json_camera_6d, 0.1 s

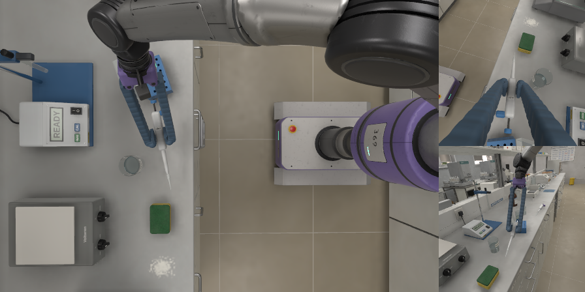R -176 -28 897, -1 48 88, -98 16 -10, 25. Camera 1028, 2 1 -100
{"arm": {"position": [-0.176, -0.028, 0.897], "rotation": [0.184, 0.862, -0.472, -0.983, 0.157, -0.096], "gripper": 0.025}}

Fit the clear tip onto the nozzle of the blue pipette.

{"arm": {"position": [-0.172, -0.021, 0.932], "rotation": [0.078, 0.770, -0.634, -0.997, 0.070, -0.038], "gripper": 0.001}}
